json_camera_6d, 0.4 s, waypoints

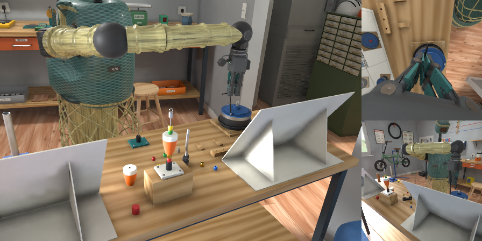R 215 -120 1247, -4 90 44, -12 -44 89, 3. Camera 613, 5 -90 -44
{"arm": {"position": [0.215, -0.120, 1.247], "rotation": [-0.991, 0.017, -0.129, -0.124, -0.439, 0.890], "gripper": 0.003}}

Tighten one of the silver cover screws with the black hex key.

{"arm": {"position": [0.225, -0.120, 1.249], "rotation": [-0.996, -0.008, -0.083, -0.072, -0.440, 0.895], "gripper": 0.000}}
